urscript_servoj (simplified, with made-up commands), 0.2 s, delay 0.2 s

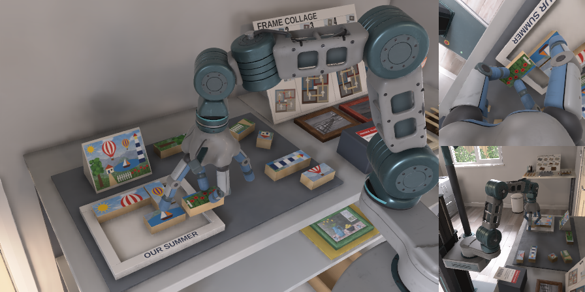R joints 14 -73 15 96 1 70 62, 423 283 89, 0 -1 -100, 100 -7 0, 20, tips 0 -19 157, 99 0 155, 0 19 157, -99 0 155. Torso joints 511. Camera -99 644 655, 66 -48 -58, -56 -83 5
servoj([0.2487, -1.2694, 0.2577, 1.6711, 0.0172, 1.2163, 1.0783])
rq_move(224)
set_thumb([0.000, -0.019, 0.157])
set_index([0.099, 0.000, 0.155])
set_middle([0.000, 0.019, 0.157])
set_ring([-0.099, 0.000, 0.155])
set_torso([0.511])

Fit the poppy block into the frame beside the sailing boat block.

servoj([0.1767, -1.2537, 0.3093, 1.6198, 0.0088, 1.2125, 1.0772])
rq_move(248)
set_thumb([0.000, -0.009, 0.152])
set_index([0.097, 0.000, 0.156])
set_middle([0.000, 0.002, 0.147])
set_ring([-0.097, 0.000, 0.156])
